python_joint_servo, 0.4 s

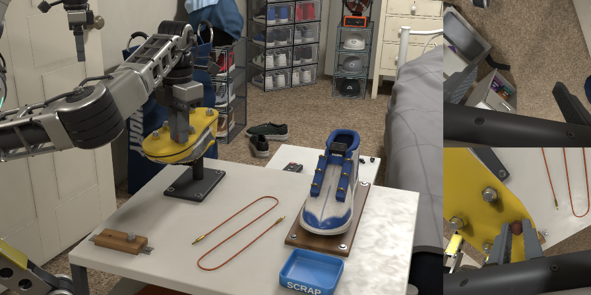R joints 108 34 -88 87 105 -103 -154, 473 -154 191, 0 0 -100, 48 -88 0, 17. L joints 14 121 11 112 129 -100 25, 294 370 259, 0 0 -100, 0 100 0, 110. Torso joints 294. Base. Camera 283 -1210 633, 24 88 -40, 97 -26 -1
right.servo_j([1.893, 0.590, -1.534, 1.512, 1.830, -1.795, -2.688])
right.gripper.move(0.017)
left.servo_j([0.240, 2.119, 0.192, 1.960, 2.246, -1.740, 0.436])
left.gripper.move(0.110)
torso.move(0.294)
base.move(0.000, 0.000, 0.000)

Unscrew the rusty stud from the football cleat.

right.servo_j([1.891, 0.592, -1.531, 1.517, 1.828, -1.796, -2.700])
right.gripper.move(0.032)
